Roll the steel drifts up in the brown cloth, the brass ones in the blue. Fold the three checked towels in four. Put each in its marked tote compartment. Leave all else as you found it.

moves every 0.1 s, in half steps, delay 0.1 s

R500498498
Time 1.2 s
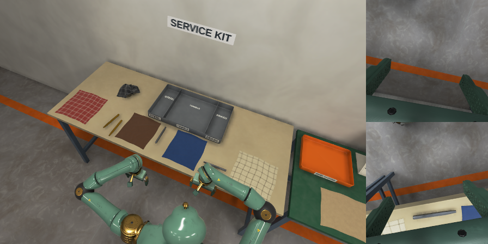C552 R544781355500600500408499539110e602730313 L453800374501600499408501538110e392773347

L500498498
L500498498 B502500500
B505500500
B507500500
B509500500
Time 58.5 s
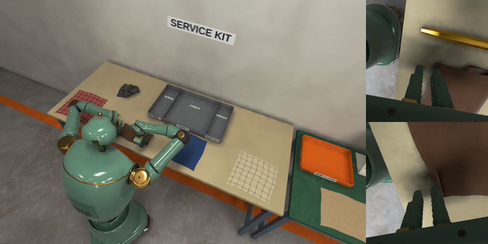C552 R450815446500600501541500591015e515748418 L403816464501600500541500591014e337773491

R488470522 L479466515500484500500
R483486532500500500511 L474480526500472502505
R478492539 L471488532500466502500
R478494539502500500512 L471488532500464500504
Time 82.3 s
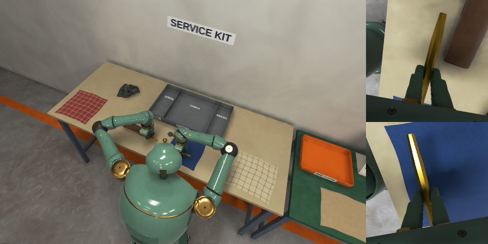C552 R516808427500600500538500593014e579741395 L460803453500600500537500593013e391765442

R515550484
R508536489500502500500
R503520496
R500516498
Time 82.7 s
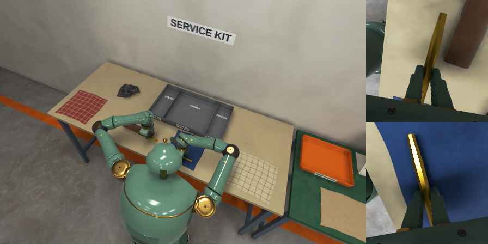C552 R518818425500600500541500591014e582747396 L460803453500600500537500593013e391766442

R500516498500500500511
hold
R500500498
hold
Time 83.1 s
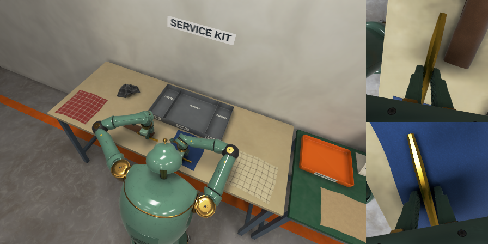C552 R518820425500600500541500591025e582749396 L460803453500600500537500593013e391766442

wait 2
R500484498 L515500494
R503466496 L532502489
R505460497 L538502488
R509462495 L543502486
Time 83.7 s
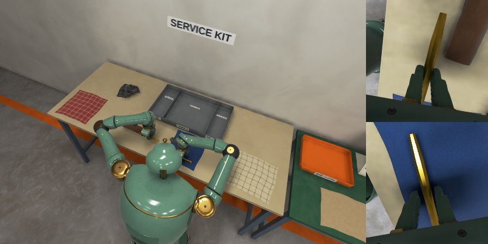C552 R519817424500600500541500591025e583747395 L463804452500600500537500593013e393765444

R531470483 L558504479
R558478469 L578508470500502500500
R571482461 L590508466
R571482461 L590508466500502498500
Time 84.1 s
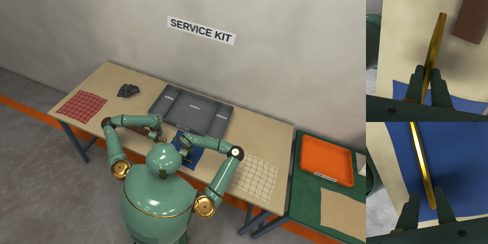C552 R525811421500600500541500591025e589743389 L476806447499600499538501593013e405764449

R569482462 L587508465
R569482462 L587510465502502498500
R571484461 L588510465502504498500e593506511
R571484461 L588508465e594508505
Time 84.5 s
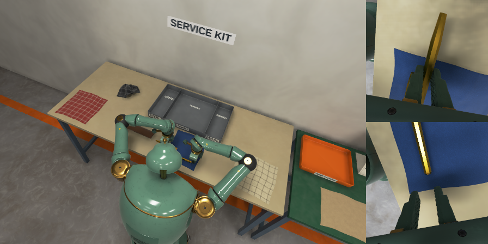C552 R541807413500600501540500591025e602742376 L495808440499600500539500592013e425762454

R569484460 L588508465500502498500
R564484464 L584512467
R540490478 L567522472
R513496492 L546532481
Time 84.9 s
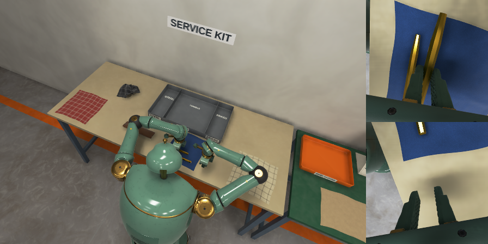C552 R556804405500600501541499591025e612743360 L514811433499600500540500592013e446763454

L522524491
hold
hold
hold
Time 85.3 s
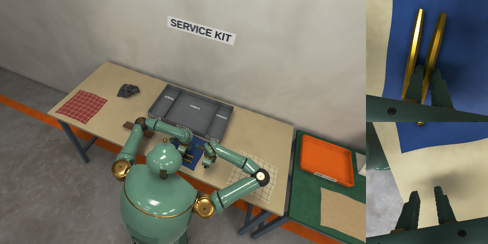C552 R557803404500600500540500591025e613743358 L521816430500600500540500591013e452766453

L500508500
L500520500
L498522498
L498522498500502500510
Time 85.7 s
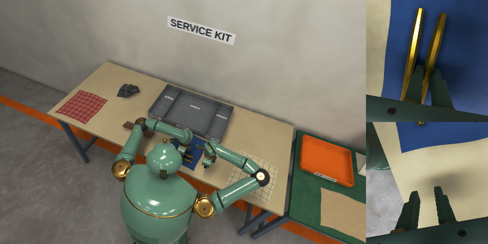C552 R557803404500600500541500591025e613743358 L521818430500600500540500592013e452768453

L498514498500502500509
L498504498500500500500
hold
L500498500
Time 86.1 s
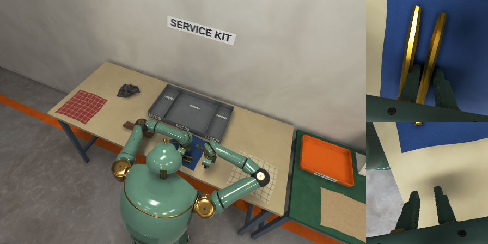C552 R557803404500600500541500591025e613743358 L521821430500600500541500591022e452770453

hold
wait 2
L498482500
L498466500e498480500
L496458499e498476498
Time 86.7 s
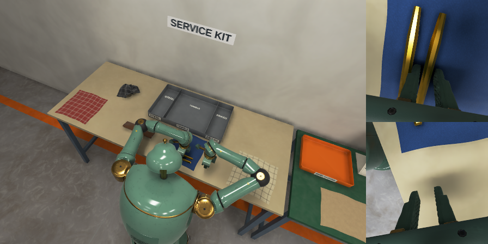C552 R557803404500600500541500591025e613743358 L521820430500600500541500591022e452769453

R496500499 L492462499
R476506500 L464474494
R455514503502500500500 L435490490502500500500
R444518505504500499500 L419496489502500498500
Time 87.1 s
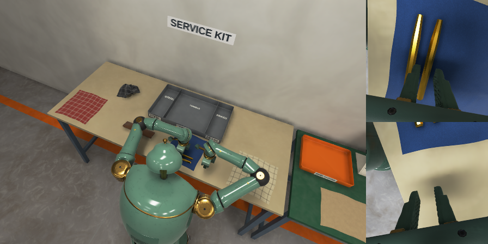C552 R556804404500600500541500591025e612743360 L517812430500600500541500591022e449764453

R443518503504500499497 L419496487502500498500
R443518503 L419496485502500500500
R447522504504500501500 L421500486504500501500e431500499
R457534505506500499500e471504542 L441516491504500499500
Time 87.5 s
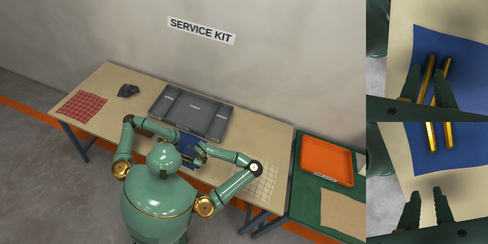C552 R543808405501600502541497591022e606743371 L500812427502600503541497591022e433762455

R467540503507500497500 L464528494506500499500
R482526501504500499500 L485522496
R494508499
L498500498
